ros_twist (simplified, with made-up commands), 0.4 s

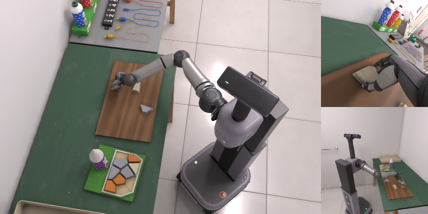R 311 -662 942, 32 -14 -94, -40 -92 0, 35, tips 12 7 105, 12 73 106, 5 36 62, -8 34 56. Base. Camera 700 300 2614, -26 -37 -89, -80 60 -1

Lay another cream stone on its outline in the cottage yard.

twist: {linear: {x: 0.003, y: 0.003, z: 0.031}, angular: {x: -0.02, y: 0.00, z: 0.02}}
gripper: {position: 0.018}
thumb: {thumb_x: 0.000, thumb_y: 0.018, thumb_z: 0.000}
index: {index_x: 0.002, index_y: -0.017, index_z: 0.000}
middle: {middle_x: 0.000, middle_y: -0.001, middle_z: -0.006}
ring: {ring_x: 0.000, ring_y: 0.000, ring_z: -0.009}
cmd_vel: {linear: {x: 0.000, y: 0.000}, angular: {z: 0.000}}
